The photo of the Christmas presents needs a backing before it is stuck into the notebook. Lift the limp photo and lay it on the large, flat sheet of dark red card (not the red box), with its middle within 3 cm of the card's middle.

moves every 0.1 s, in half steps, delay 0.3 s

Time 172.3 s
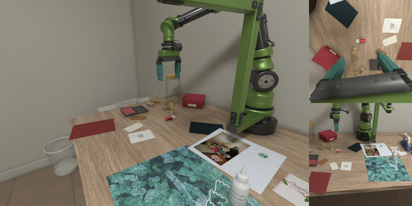C520 R515537430500600500417500444094e589462410

hold
R506504489498498498500
R512510471493496495500
R523518451487492492500
R534524432483490490500
R540530417480488485500
R545534410478488483500
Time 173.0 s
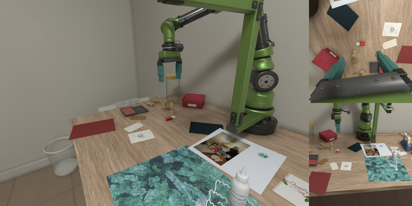C520 R517539426503600497418500443094e589462410

R550534408479486481500
R551532410479486481500
R553534413481486481500
R555532413481486481500
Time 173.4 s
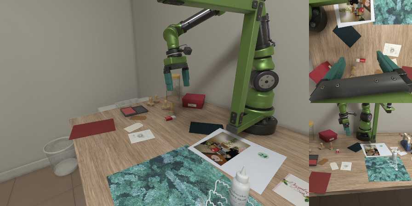C520 R526545408514597483424500436094e590462409

R555536415481488481500
R554542421481488479500
R555552429481486479500
R552562437481486479500
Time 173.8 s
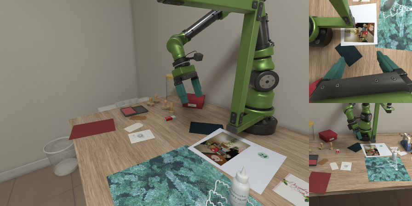C520 R538552389530591471431500428094e589462407

R548570446483488479500
R541572453483488479500
R532564462486490482500
R524550471490492486500
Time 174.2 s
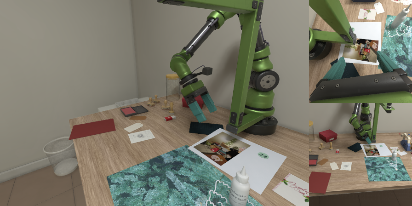C520 R549565374547580463438500421094e580465407

R512530484493494493500
R505512495
R500502500500500500500
R500500500
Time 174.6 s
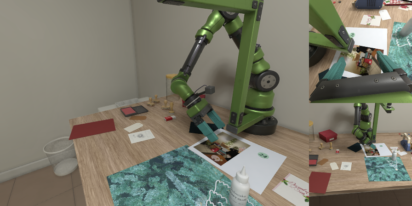C520 R556577367559570460444500417094e565473406

hold
R500510500
R502524498
R503532496
R502534498
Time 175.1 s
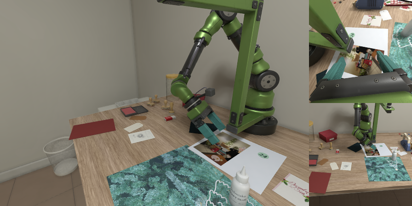C520 R556578366560570460445500417094e563474406

R500530500
R500524500e482516510
R500518500e486512512
R500514500
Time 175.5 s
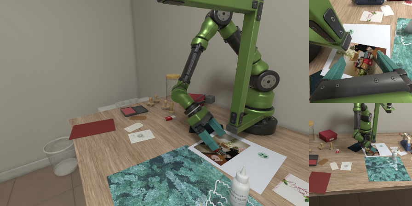C520 R557585366560570460445500417094e559478406

R500508500
R500506500500500500460
R500506500500500500490
R500506500500500502490
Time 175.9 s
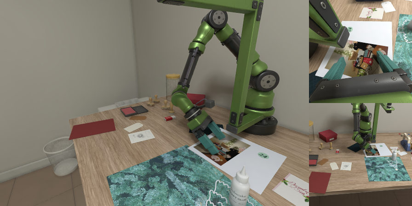C520 R557588366560569460445500417094e556480408

R500506500502500502490
hold
R500506502500500500490
R500506502500500500490
R500506502500500502490
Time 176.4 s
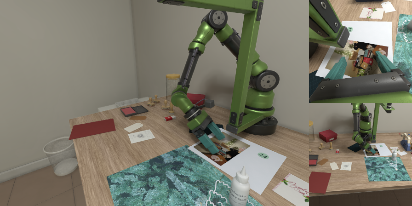C520 R557588366560569460445500417085e556480408

hold
R502506500502500502490
R500506500502500502490
R500506500500500500490
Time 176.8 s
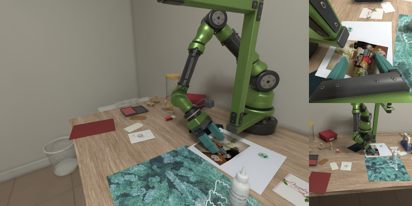C520 R556588366560569460444500417075e556481408

R502506502500500500490
R502506502502498500490
R502506502502498502490
R502506502502500502490
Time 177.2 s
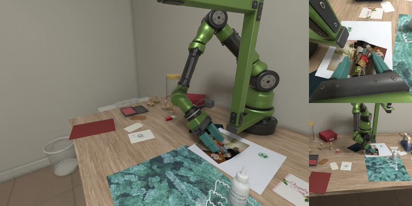C520 R556588366560569460444500417066e556481408

hold
R502506500500500500497
hold
hold
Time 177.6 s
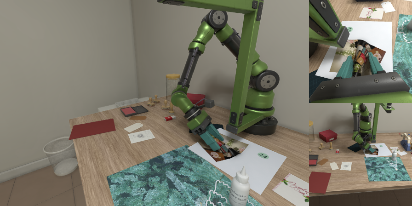C520 R556588366560570460444500417047e556480408

hold
hold
R500500500500500500500
hold
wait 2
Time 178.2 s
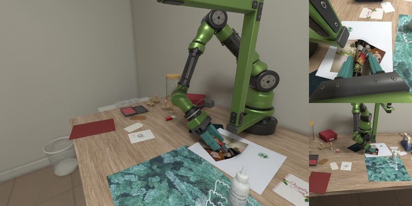C520 R556588366560569460444500417045e556481408

hold
R493488503
R481474503
R465466507502500500500
R450462511
R439460515
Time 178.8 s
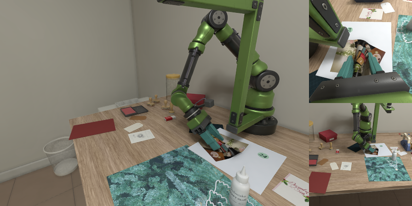C520 R556587366560569459444500417045e556480408

R437460515
R439460517
R443460518
R451464515
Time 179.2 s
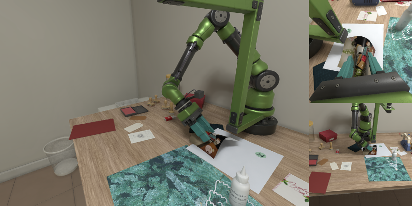C520 R546579368560570460444500417044e558479409

R462470513
R479482507
hold
R500500500
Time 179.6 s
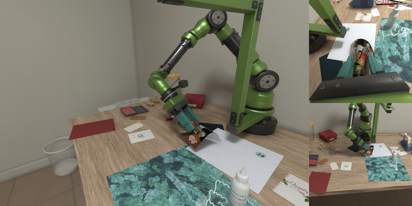C520 R534570372560570460444500417044e557480410

hold
R500498502
R499494510500492500500
R497488520500484500500
R496480530500476500500
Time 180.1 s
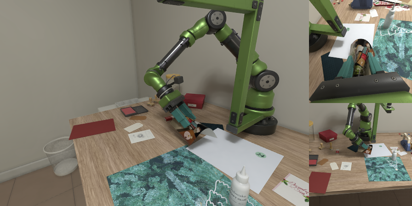C520 R531568373560569460444500417044e556480411

R494474540500468500500
R493470546500464500500
R491470549500462498500
R489472551500462498500
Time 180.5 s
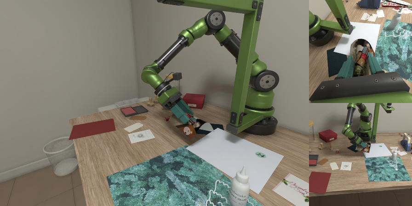C520 R530565378565570468456500410044e556481411

R488474553500462500500
R486474553500462500500
R484476552500460500500
R480478552500460500500
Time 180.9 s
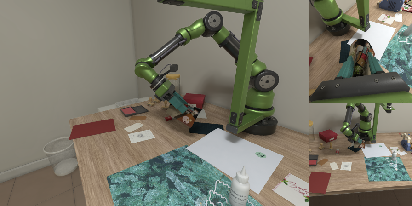C520 R528558388571569487482500402044e554483412

R478480551500460500500
R474482551500462500500
R471484550502462500500
R465486547502460498500
